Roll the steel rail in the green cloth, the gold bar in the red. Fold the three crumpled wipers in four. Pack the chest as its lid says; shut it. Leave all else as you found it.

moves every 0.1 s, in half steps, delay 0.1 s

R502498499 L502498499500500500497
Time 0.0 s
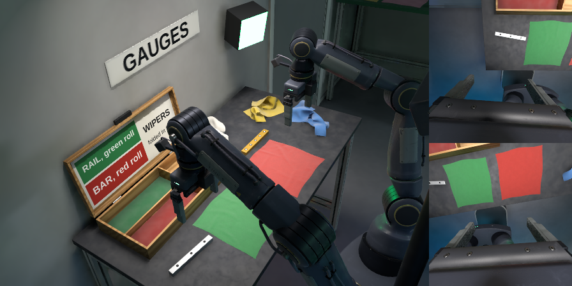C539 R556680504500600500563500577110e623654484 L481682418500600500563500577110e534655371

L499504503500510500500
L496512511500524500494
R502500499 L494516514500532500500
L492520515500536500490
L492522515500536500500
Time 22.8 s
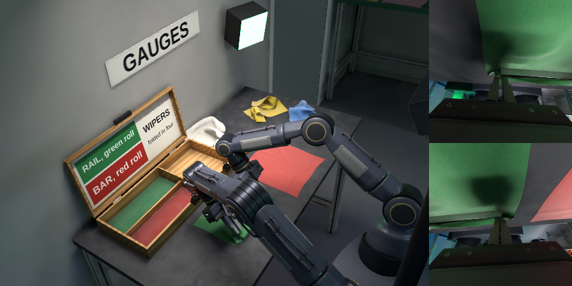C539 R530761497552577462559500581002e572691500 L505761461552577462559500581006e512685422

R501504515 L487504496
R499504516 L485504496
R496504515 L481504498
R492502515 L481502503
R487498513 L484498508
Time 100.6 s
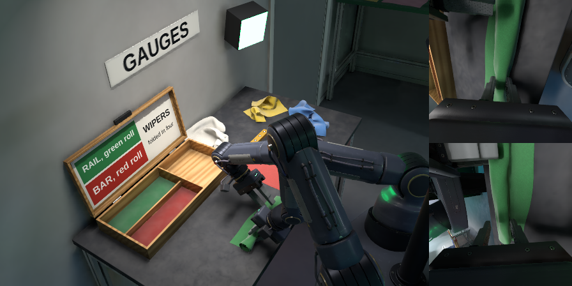C539 R532760488560569459443572539043e548682465 L517765460456585528570552452021e537639425

R498488501515500521500 L500504500485500479500e529492504
R502494499513500521500 L499504503488500481500
R502496499512500519500 L501504502488500481500
R502494499514500520500 L501506502485500479500
R504494498519500524500 L500506500482500473500
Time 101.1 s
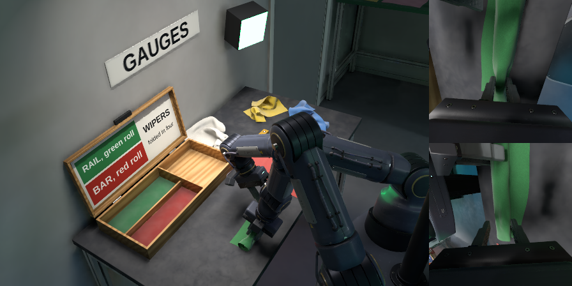C539 R531758489545584469431554547043e551670456 L516766460474595517579531447021e535637421

R503494496521500530500 L500506500479500468500
R503496496520500530500 L500506500479500468500
R505496497520498530500 L502504499477500467500
R505496497521500530500 L502502499477500467500
R505496497522500531500 L502500499477500467500
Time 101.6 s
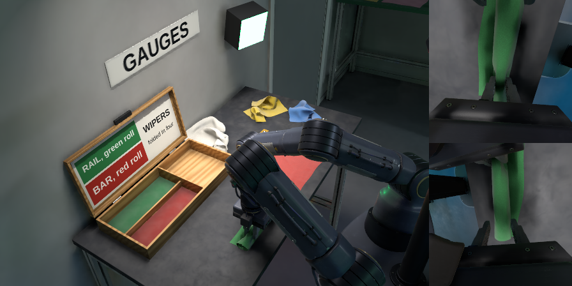C539 R532757488521597485420526554043e559658444 L515766461500600499583499444021e512648411

R505496497520500530500 L502500499479502468500
R507496496520500530500e540460473 L500500500479500466500
R505498497521500530500 L500500500477500467500
R505500497521500530500 L500500500478500469500
R505500497521500530500 L500500500479500470500
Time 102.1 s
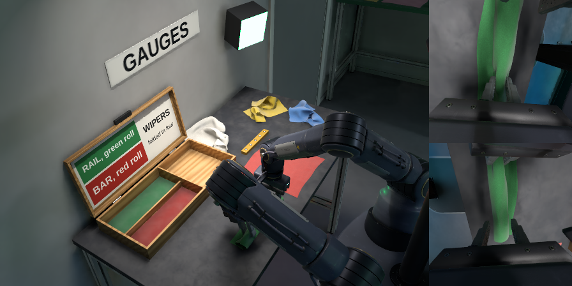C539 R533756487496600502418495556043e570647435 L514766462527594482578467447021e501662413

R505500497520500530500 L502500499479502470500
R504502498519500529500 L501498497479502472500
R504506500515500521500e532456591 L502498499484500477500
R506504499512500514500 L502496499487500482500
R511506499510500511500e530474644 L502494499488500486500
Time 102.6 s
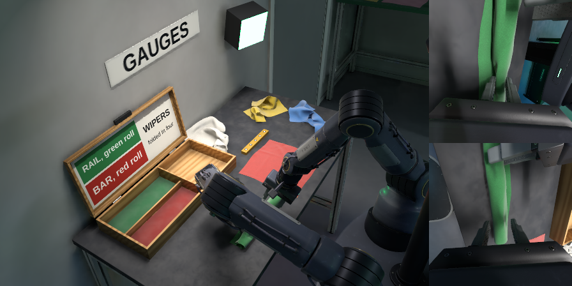C539 R534758486469593521424462552043e579636444 L513765462552578465564437456021e497676419

R506502499510500511500e531490665 L500494500491500487500
R498498505512500519500e520510642 L500494500489500483500
R493502504514500524500 L500492500486500480500
R487512502513498522500 L500494500490502485500
R487522504510500515500 L502496499496502493500
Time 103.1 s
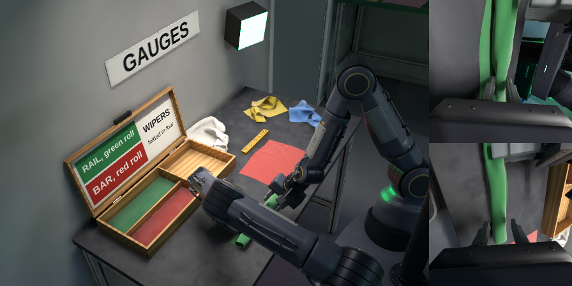C539 R534758487458586530429448548043e585635478 L513765462562566458555425463021e497686424

R487524506504500509500
R487522506
R491514504501500502500
hold
hold
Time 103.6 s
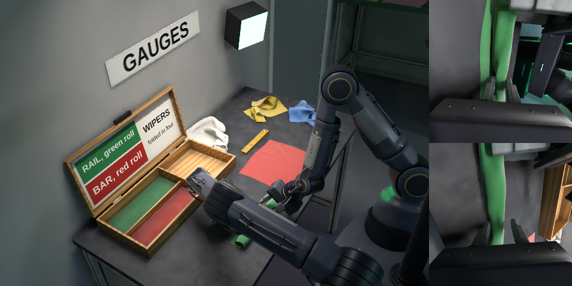C539 R530764489449579535435439545043e578643484 L513764463565562455551421466021e497688425

R503500501500500500493
hold
hold
hold
R502498499500500500493
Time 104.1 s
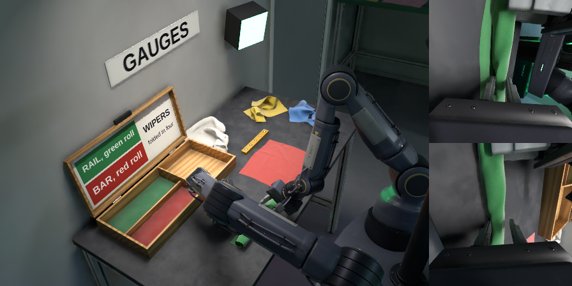C539 R530764489449579535435439545038e577643484 L513764463565562455551421465021e497688425

hold
R502498499500500500493
hold
R500498500501500502493
hold
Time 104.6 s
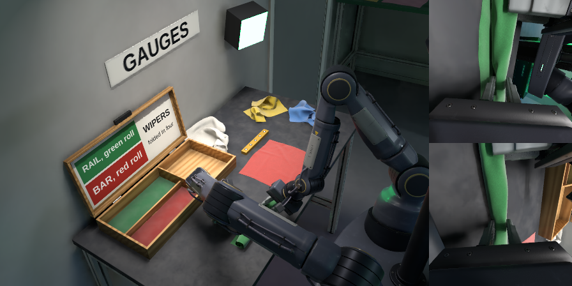C539 R531764489450579534435439545022e578643484 L513764463565562456552421466021e497688425

hold
R500498500500500500500
R502498499500500500493
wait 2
R504498496 L508498494
R512498492 L513498491
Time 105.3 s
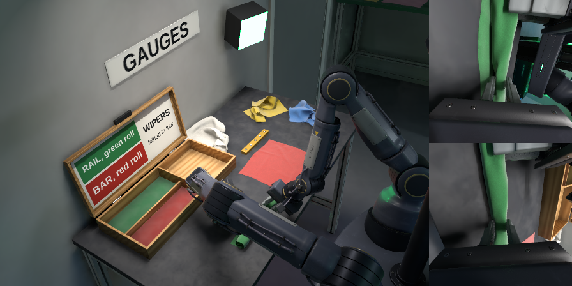C539 R531764489449579534435439544022e577643484 L513764463565562455552421466021e497688425

R516498487 L519496488
R518498487 L521496487
R516498487 L519498488
R515498490 L517498489502500499510
R508498494 L510498493502500499509
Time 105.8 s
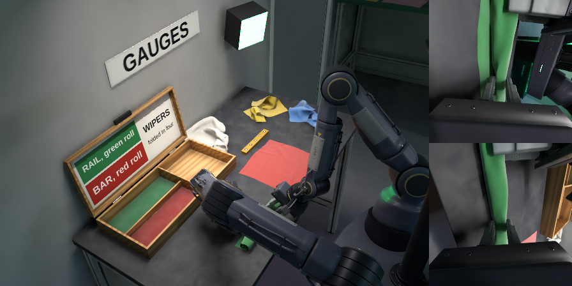C539 R534764487449579535434439544022e578643484 L516764460565562455552421466021e496685423

hold
hold
hold
hold
hold
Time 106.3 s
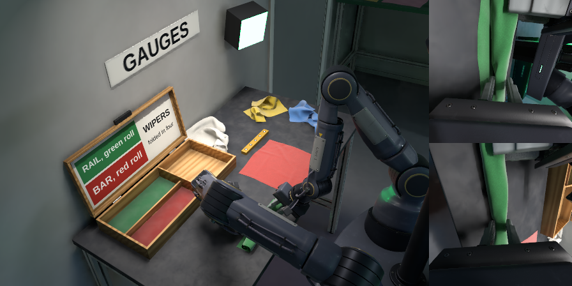C539 R535764486449579534434439544022e578643484 L518764459565562456552422466030e496684422

hold
L500496500
R502498499497502499500 L494490505501500502500
R502498499496502496500 L485482510503500505513
R501502502492500488500 L481476512508500512500
R501504502487500479500 L484476513512500519500
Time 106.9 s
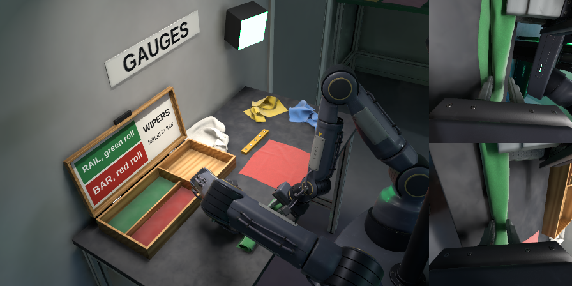C539 R535765486450580534434440545022e578642484 L517763460564563456552422465030e497683422

R501506502485500474500 L489478510515500521500
R504510498482500473500e488482423 L493484504516500523500
R513520496483500475500e463498373 L497490499513500521500
R509514496489500483500e452518327 L502494499509500513500
R496502500493500490500e458534335 L502498499508500512500
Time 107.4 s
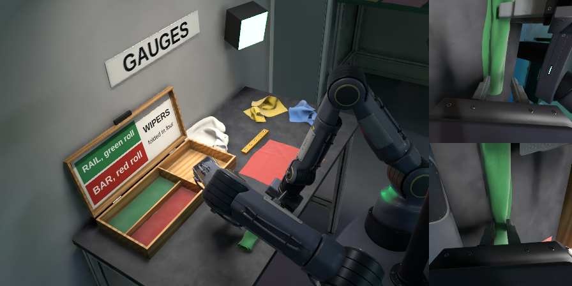C539 R535766486469593521424462552022e577637467 L513758463550579465566439456043e498671418

R489500501494498492500 L502496499508500512500
R496502502491500487500 L502496499509500513500
R501502502487500479500 L502494499514500520500
R502502504484500472500 L504494498518500527500
R502502504480500470500 L505494497520500530500
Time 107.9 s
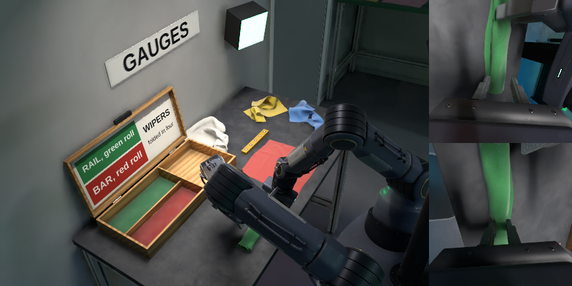C539 R534766486478597513420474554022e569646438 L513758462542586471572449452043e501663413

R500502504479500468500 L506494499520500530500
R499502503479500468500 L505496497520500530500
R499498503480500470500 L505496497520500530500
R499498503480500470500 L505498497522500531500
R499498503478502469500 L505498497522502531500
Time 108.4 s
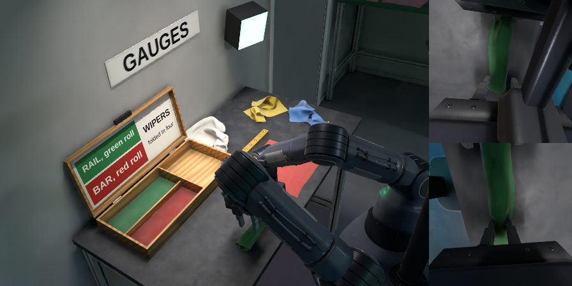C539 R533766487510599493418512556022e560658440 L514757462513599490582484445043e508649407

R499498503478502469500 L505498497520502530500
R499498503479500470500 L505498497520500530500
R499498503480500470500 L505498497520500530500
R498500501480500470500 L505500497520500530500
R498500501479500472500 L505500497519500529500
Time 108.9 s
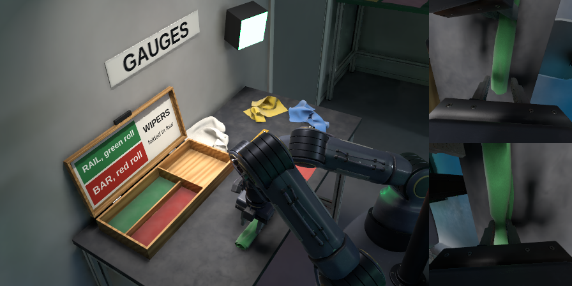C539 R532766488535590476425543551022e552670452 L515757461487599508582515444043e522637407

R500498500480500474500 L505500497518500527500
R500496500481500476500 L505502497517500525500e581488545
R498494501481500476500 L504504496517500525500e551500539
R498492501483500475500 L501508497517498525500
R497492499485500479500 L496512504516498523500
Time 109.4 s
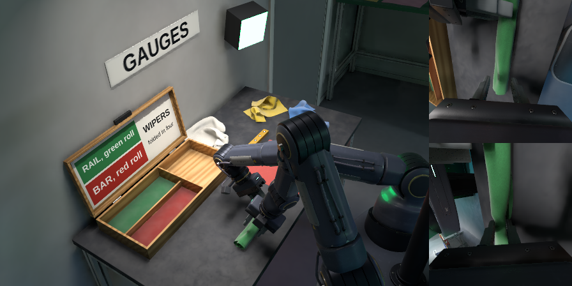C539 R531765488557573462440568541022e547685465 L516757460463590524574544449043e541633416

R500496500489500487500 L493518508514500520500
L490522512512502514500
L489522510
R501496497 L488518508
L493512504
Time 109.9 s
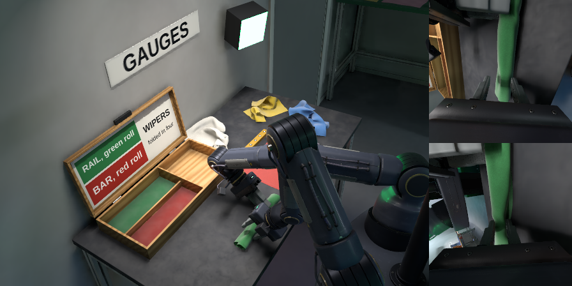C539 R531765489565561456449579534022e547692471 L513763462449579535565562455043e536640425

hold
hold
hold
R502496499500500500500
L500498500500498500493
hold
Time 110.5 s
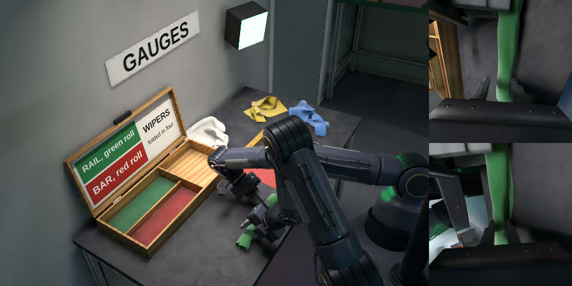C539 R531764489565562456449579535022e547692471 L512764463449579535565562455043e535642426

hold
L502498499500502500493
hold
L502498499501500502493
hold
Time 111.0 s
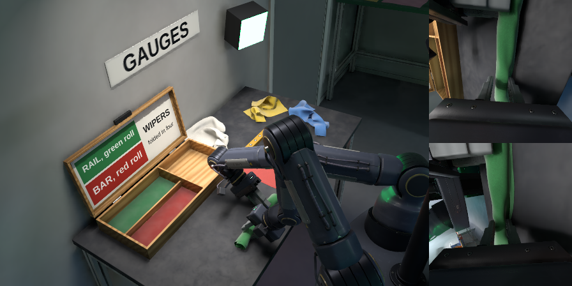C539 R531764489565562456449579535022e547692471 L512764463449579534565561455023e535642426

L503498501500500500493
hold
L500498500500500500493
L500498500
L500498500503498501493
hold
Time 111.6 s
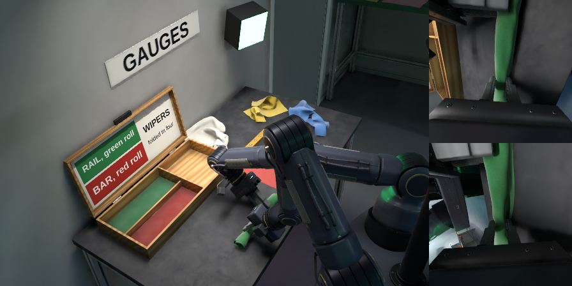C539 R531764489565562456450579535022e547692471 L513764463449579534565561455020e535642426

hold
R504498498498498501510
R504498498498500501509
hold
hold
hold
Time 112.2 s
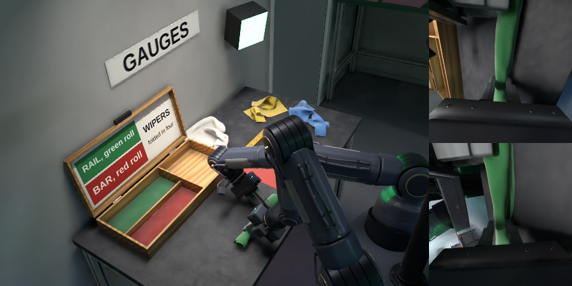C539 R531764489565562455449579535031e547692471 L513764463449579535565562455020e535642427

R502498499500498500500 L500496500
hold
hold
R502498499 L502498499500500500500
R494492505e505500524 L500500500497500495500
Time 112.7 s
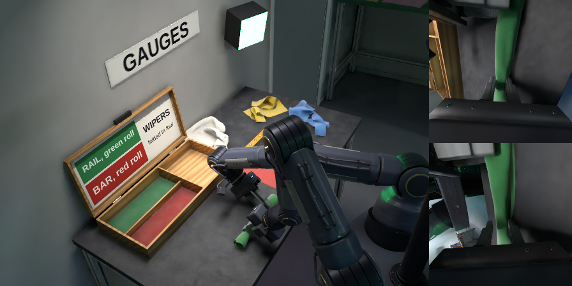C539 R531764489565562456449579535031e547692471 L512764463449579534565562455020e535642427

R485482510501500502509e513488547 L500500500492498488500
R477470516504500509500e514474542 L500500500490498485500
R476464519510500515500 L500500500489500483500
R490472516513500518500 L501502497488500481500
R509482513513500518500 L500502500487500482500
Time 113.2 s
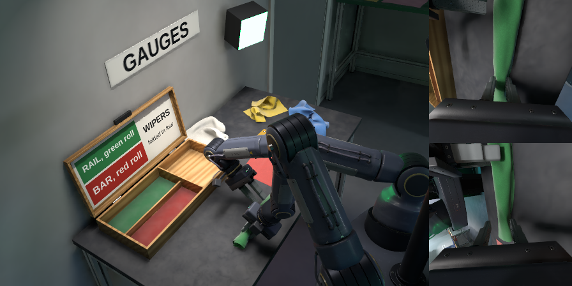C539 R526758493560568459443573538040e549686477 L512765463459587527572549451020e536640424

R515484513512500519500 L501500502487500484500e523496506
R513486513512500519500e512450465 L502502504490500485500
R513486513514500520500e508456458 L498504501490500485500
R517482516516500523503e513450451 L497504499488500481500
R521478521518500527500e519444448 L499506498485500479500
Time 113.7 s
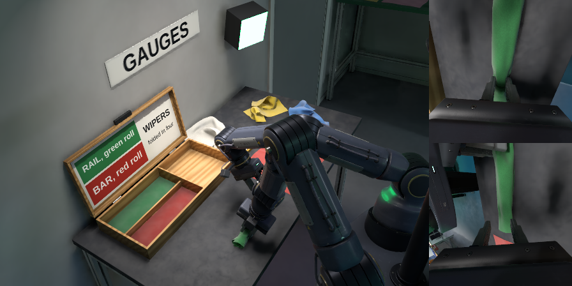C539 R529755496549581467433559545040e552671469 L511766464471594518578534447020e534639422

R521478521518500527500e520450445 L499506498485500479500
R523478520521500528504e523452448 L501508497485500479500
R523480520520500526500e529454459 L501508497487500479500
R521482519517500525500 L503506496488500481500
R517484516515500521500 L501506497487500484500
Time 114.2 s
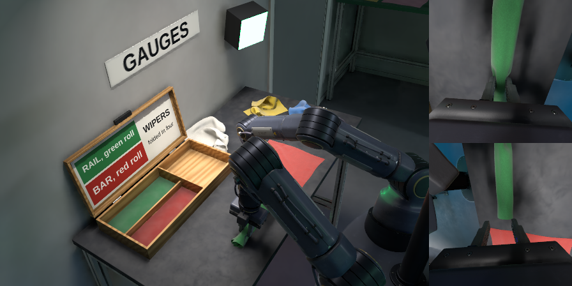C539 R534750501526595482422532554044e559657456 L511766464490599507582512444020e515646413

R515486513513500516500 L501506497489500487500
R510492506506500508500
R504496503
hold
hold
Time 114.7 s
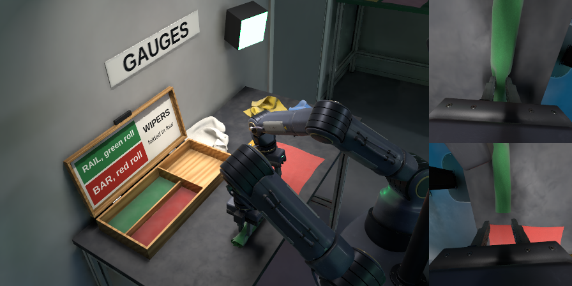C539 R537747504514598490419517556044e564650452 L511766464499600501583501444020e510649411

L503506496497500499525
hold
hold
hold
hold
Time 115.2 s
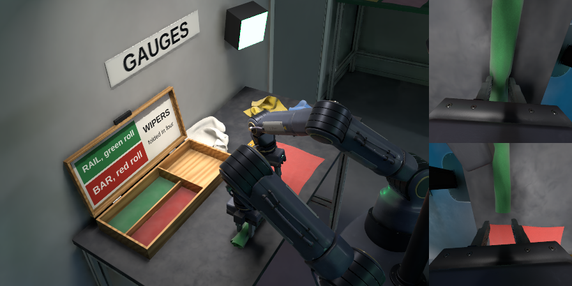C539 R537747504515598490419518556044e564650452 L511767464500600500583500444033e510650412

hold
hold
hold
L502478499
L502458499
L502446499
